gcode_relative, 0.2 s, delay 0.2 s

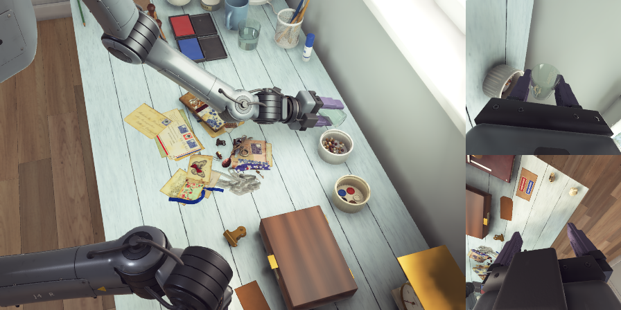R 461 46 239, 0 0 -100, 0 -100 0, 94. L 337 715 109, 52 78 -35, 15 32 93, 48. Base. Camera 612 -122 1012, -34 49 -80, 78 62 5

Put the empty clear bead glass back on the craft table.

T2 G91 G1 X-20.8 Y5.4 Z-0.2 A6.2 B11.6 C-3.4 S42.7
